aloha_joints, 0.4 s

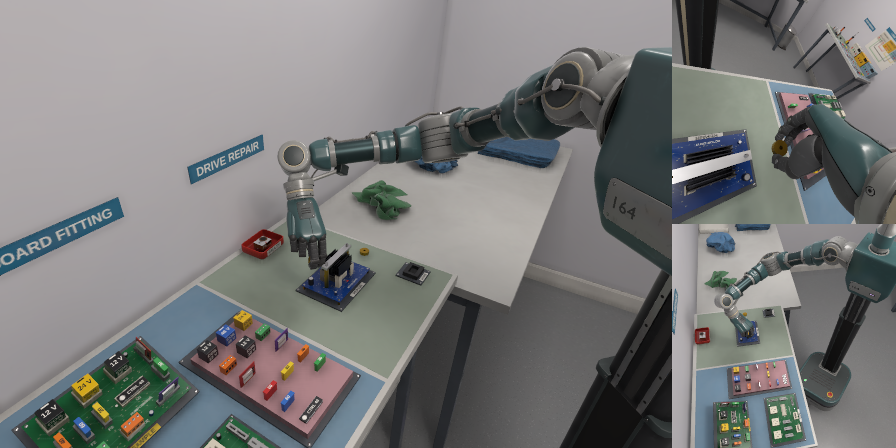R joints 11 60 -10 75 96 -91 -102, 409 -418 130, 1 -1 -100, -4 100 -1, 18, tips 15 27 124, 24 60 125, 6 60 124, -10 40 58, -21 40 53. Torso joints 889. Base. Camera 542 304 681, -21 -82 -53, -97 24 1
[0.185, 1.039, -0.180, 1.314, 1.676, -1.586, -1.777, 0.19, 0.015, 0.027, 0.124, 0.024, 0.060, 0.125, 0.006, 0.060, 0.124, -0.010, 0.040, 0.058, -0.021, 0.040, 0.053, 0.889, 0.000, 0.000, 0.000]

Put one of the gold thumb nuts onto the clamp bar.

[0.212, 1.059, -0.244, 1.220, 1.646, -1.727, -2.097, 0.03, 0.017, 0.043, 0.119, 0.022, 0.052, 0.122, 0.006, 0.053, 0.122, -0.010, 0.041, 0.057, -0.022, 0.042, 0.051, 0.889, 0.000, 0.000, 0.000]
